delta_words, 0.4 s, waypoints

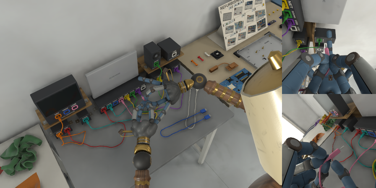R -26 995 713, -95 18 -26, 16 98 10, 22, tips 0 -21 163, 140 0 162, 0 20 163, -136 1 166. L -29 997 688, 5 -9 99, -77 -63 -1, 2, tips 0 11 178, 10 0 178, 1 -11 178, -11 1 178. Base. Camera 1184, -4 80 60, 100 5 0

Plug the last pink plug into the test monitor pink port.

R near 1 tipaway 0 open 1t500500500i506500495m500500500r484499486 L right 0 open 3t500501501i502500501m499498501r498499502 B500500500
